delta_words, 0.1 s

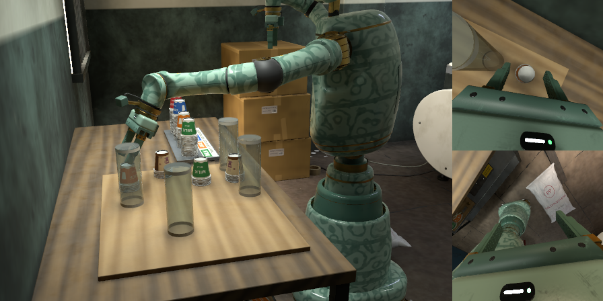R 194 193 2001, 0 100 0, 26 0 97, 110. L -281 407 1198, -45 86 -22, -43 1 90, 69. Base. Camera 519, -1 31 95, 100 2 0

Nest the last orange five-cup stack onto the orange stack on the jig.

R right 0 L left 1 down 10 away 2 tipaway 0
